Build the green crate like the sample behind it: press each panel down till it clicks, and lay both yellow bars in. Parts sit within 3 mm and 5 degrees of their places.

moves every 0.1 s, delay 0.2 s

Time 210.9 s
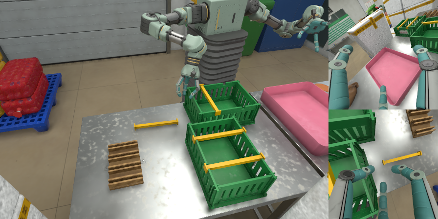C542 R522652447475589462420504560046t500469647i526515647m473515646e480585510 L702604514471529409405498530143t500582647i571459647m429459647e723632622

R463524485502535501500
R461527484502535501500
R459530484501534500500
R459533486501531500500
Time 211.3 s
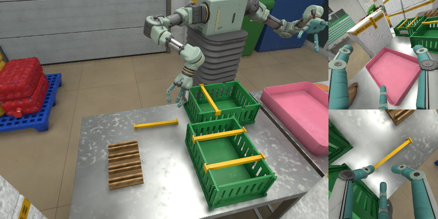C542 R509660442462590477450501587046t500469647i526515647m473515646e485588505 L702604514471529409405498530143t500582647i571459647m429459647e723632622

R463534488501525500500
R469533491500517500500
R477530495
R485523498499504500500
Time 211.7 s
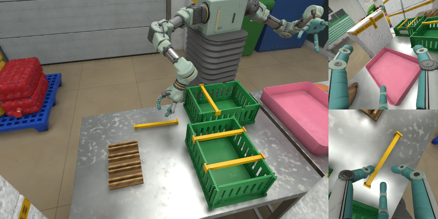C542 R497671438457590491478499598046t500469647i526515647m473515646e490594502 L702604514471529409405498530143t500582647i571459647m429459647e723632622

R492514500
hold
hold
hold
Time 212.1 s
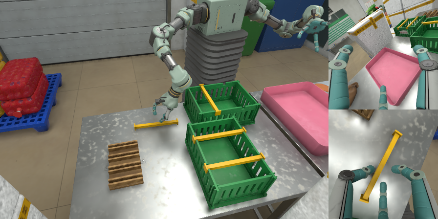C542 R493678437457590492482500598046t500469647i526515647m473515646e491598501 L702604514471529409405498530143t500582647i571459647m429459647e723632622

R500498501
hold
hold
hold
R500497501
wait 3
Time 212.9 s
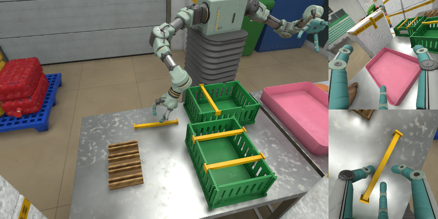C542 R493678437457590492482500598046t500469647i526515647m473515646e491598501 L702604514471529409405498530143t500582647i571459647m429459647e723632622

R496507501t500504500i496498500m504498500
R492516501t500505500
R488524500t500505500i495498500m504498500
R487525500t500505500i495497500m504498500
R489522500t500505500i496497500m504498500
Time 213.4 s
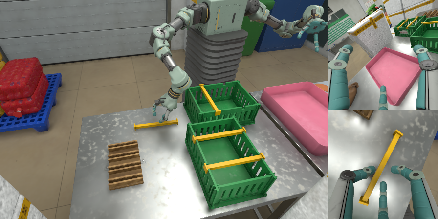C542 R492681437457590492482500598039t500473647i523513647m476514647e491600501 L702604514471529409405498530143t500582647i571459647m429459647e723632622

R491517500t500505500i495497500m504498500
R494510501t500505500i495497500m504498500
R497504501t500505500i495498500m504498500
Rt500505500i495497500m504497500
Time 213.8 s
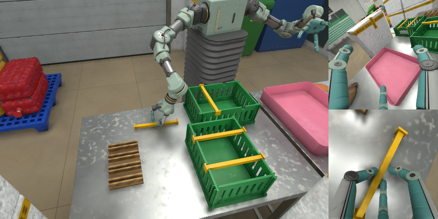C542 R488688436457590492482500598027t500479647i518510647m481511647e492604501 L702604514471529409405498530143t500582647i571459647m429459647e723632622

Rt500499500i500500499m504497500
Ri501500499m505497500
Rm505497499
Rm505496499
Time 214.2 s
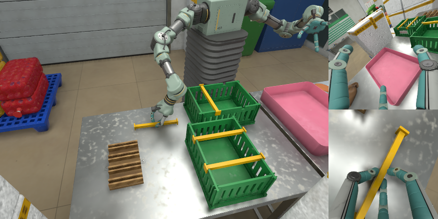C542 R488689436457590492482500598022t500479647i516510647m485509647e492604501 L702604514471529409405498530143t500582647i571459647m429459647e723632622

Rm505496499
Rt500505498i496497498m504497498
R500496501t500512495i489493494m510493493
R500487501t500517492i483490490m516490488
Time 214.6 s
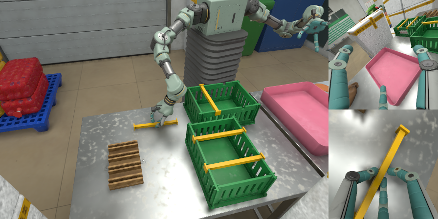C542 R488689436457590492482500598020t500479647i516509646m488508647e492605501 L702604514471529409405498530143t500582647i571459647m429459647e723632622

R501474501t500516492m516488489
R504457502500498500500t500516492i491491494m511488492
R509443504500494500500t500516492i494491496m508488493
R518432507499488500500i495491496m507487493
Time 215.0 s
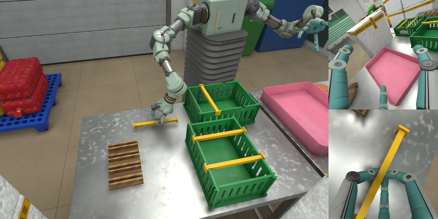C542 R488683436457590492481500598010t500481646i508507642m494508644e490601502 L702604514471529409405498530143t500582647i571459647m429459647e723632622

R527427511499483501500t500516493
R537429514499478501500e486462512
R546434516499476501500i495490496m507486494e491467509
R556445518499472501500e497471505
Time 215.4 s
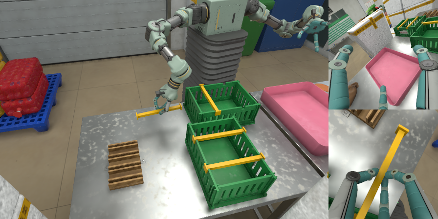C542 R496661438459590484466501594010t500480646i508507643m494507644e484589506 L702604514471528409405498530143t500582647i571459647m429459647e723632622

R564455520498470501500i496490496m506486493e501480501
R571468521498468500500e507484496
R576476522498467500500
R578483523498467500500t500517491i497491496m505486493
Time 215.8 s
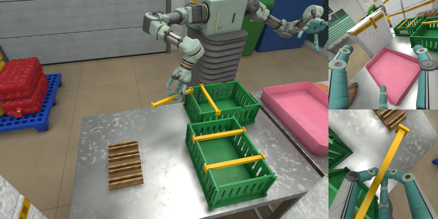C542 R515645444466589469437503578010t500480647i508506643m494506644e483581508 L702604514471529409405498530143t500582647i571459647m429459647e723632622

R579486523498467500500
R579488523498468499500t500518491i498490497m504486494
R579488522499468499500
R579489523499467498500
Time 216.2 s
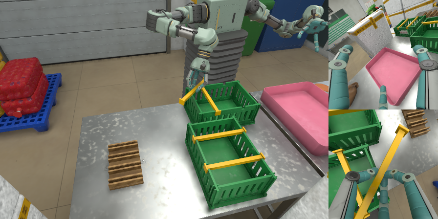C542 R541640451479588457413504550010t500479647i508506643m494506644e489578504 L702604514471529409405498530143t500582647i571459647m429459647e723632622

R578490522499466498500i499490497m503485494
R577494522498466498500
R573499521498466498500
R564507519499469498500e530503485
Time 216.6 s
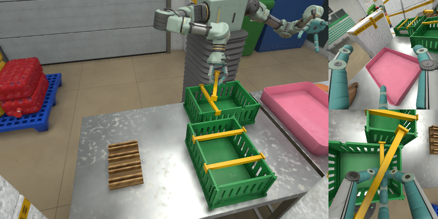C542 R567638458498587451401506515010t500479647i508506643m493506644e499576498 L703604514471529409405498530143t500582647i571459647m429459647e723632622

R553514515499473498500i500490497m503486495
R537521511499480498500
R524526508499486499500
R512528504500492499500
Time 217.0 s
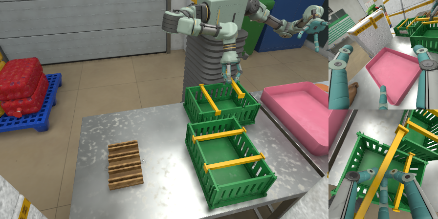C542 R586641463514586452402507483010t500479647i508506643m493506644e508578493 L703605514471529409405498530143t500582647i571459647m429459647e724632622

R505527503
R501519501t500519490i501489497
hold
hold
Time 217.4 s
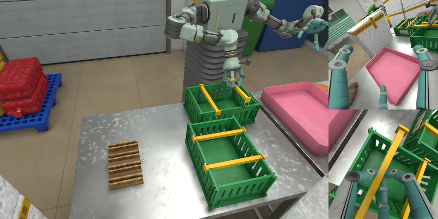C542 R590650464518586453403508477010t500479647i508506643m493506644e510583492 L703604514471529409405498530143t500582647i571459647m429459647e724632622

hold
R499499501
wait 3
R498499500
hold
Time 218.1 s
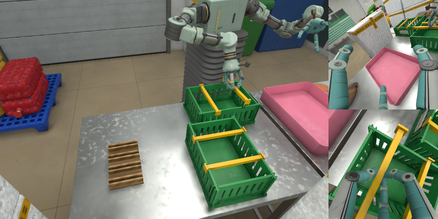C542 R590651464518586453403508477010t500479647i508505643m494506644e510584492 L703604514471529409405498530143t500582647i571459647m429459647e724632622

hold
R499499501
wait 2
R498500503499501499500
R496501504498502498500
R496503504
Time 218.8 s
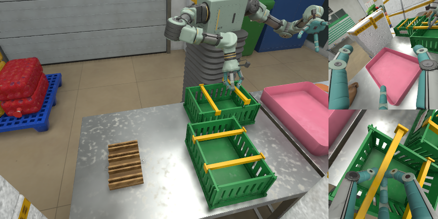C542 R590652464519586453403508477010t500479647i508505643m494506644e510584492 L703604514471528409405498530143t500582647i571459647m429459647e724632622

R497505503
R498507502
R499508501
R499508501
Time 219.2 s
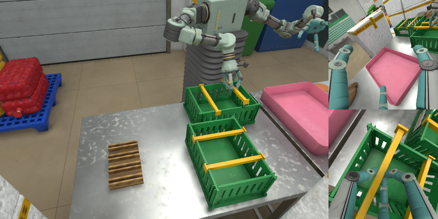C542 R589653465519585451403509478010t500479647i508505643m494506644e509586492 L703604514471528409405498530143t500582647i571459647m429459647e724632622

R499507501
R499505499
R500503497
R500501497
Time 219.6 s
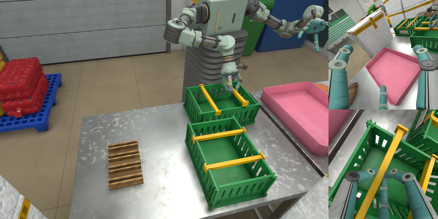C542 R589656465519585451403509478010t500479647i508505643m494506644e509587492 L703604514471528409405498530143t500582647i571459647m429459647e724632622

R500501498501500500500
R500503499503500501500
R500506499506500501500
R499508499506500501500
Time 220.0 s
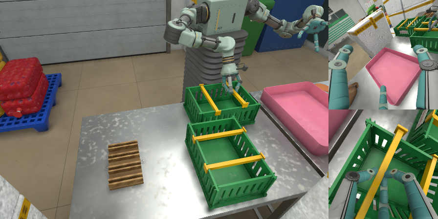C542 R589657464519586452403509478010t500479646i508505643m494506644e510588492 L703604514471528409405498530143t500582647i571459647m429459647e724632622

R499509500
R499507501
R499506501
hold
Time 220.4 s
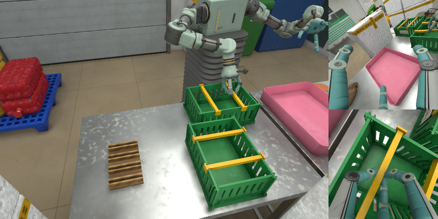C542 R589660464518589457403509479010t500479646i509505643m494506644e511589491 L703604514471528409405498530143t500582647i571459647m429459647e724632622

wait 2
Rt500515493i500493498m505494496
Rt500505498i500497500m501496499
Rt500499500i501500500m499500500
Rt500498500i502501500m497500500
Rt500497500i503502500m496501500
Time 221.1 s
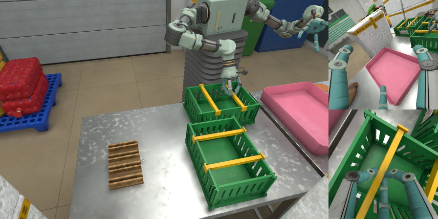C542 R589661464518588457403509479013t500477647i509506643m494507644e511590491 L703604514471528409405498530143t500582647i571459647m429459647e724632622

Rt500496499i505502500m495502500
Rt500488500i514508502m480509502
Ri516509503m480510502
Rt500494500i514508502
Rm493504501
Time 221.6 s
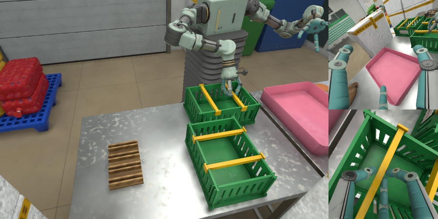C542 R589661464518589457403509479033t500469647i518511644m482511645e511590491 L703604514471528409405498530143t500582647i571459647m429459647e724632622

Rt500501500i504502501
Rm499500500
R499497501
R498489503
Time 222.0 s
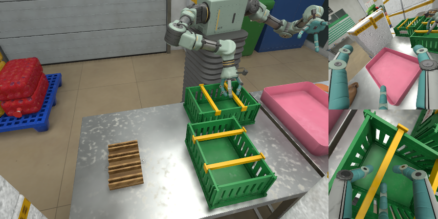C542 R589661464518589457403509479051t500466647i529517647m471517647e511590491 L703604514471528409405498530143t500582647i571459647m429459647e724632622

R497478506
R492465511
R487455516
R477449522
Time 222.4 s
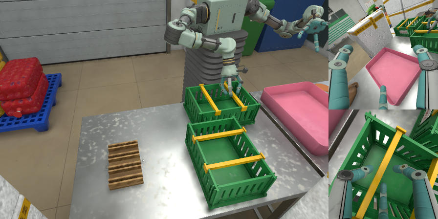C542 R588656465518589457403509479051t500466647i529517647m471517646e509587492 L703604514471528409405498530143t500582647i571459647m429459647e724632622

R468447527
R460449531
R458451532
R460457530
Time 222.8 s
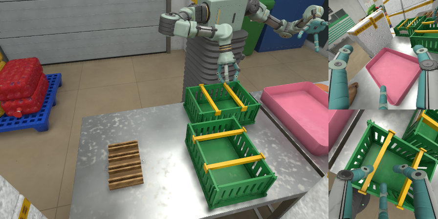C542 R580640473518588457403509479051t500466647i529517647m471517646e499578497 L703604514470528409405498530143t500582647i571459647m429459647e724632622

R465463527
R472470522e474486523
R479477517e482491517
R487485510e488493511
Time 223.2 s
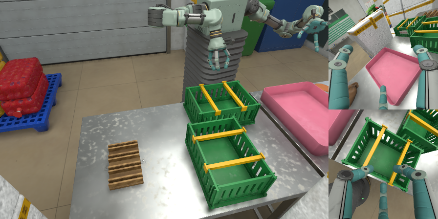C542 R568627481518588457403510479051t500466647i529517647m471517646e487573506 L702604514471528409405498530143t500582647i571459647m429459647e724632622

Re496498504
hold
hold
R499499501
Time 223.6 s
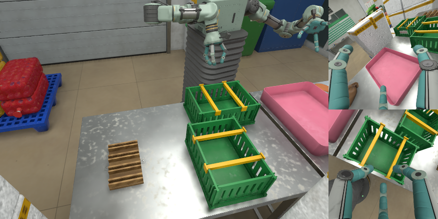C542 R565624484518589457403509479051t500466647i529517647m471517646e484571509 L703604514471529409405498530143t500582647i571459647m429459647e723632622

hold
hold
hold
hold
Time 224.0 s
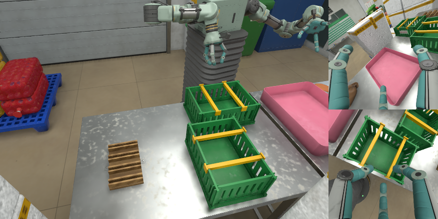C542 R564624484518589457403509479051t500466647i529517647m471517646e484571509 L703604514471528409405498530143t500582647i571459647m429459647e723632622

hold
hold
hold
hold
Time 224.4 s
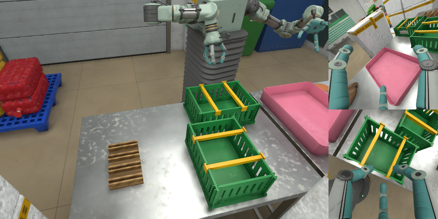C542 R564624484518589457403509479051t500466647i529517647m471517646e484572509 L703604514471528409405498530143t500582647i571459647m429459647e723632622

done
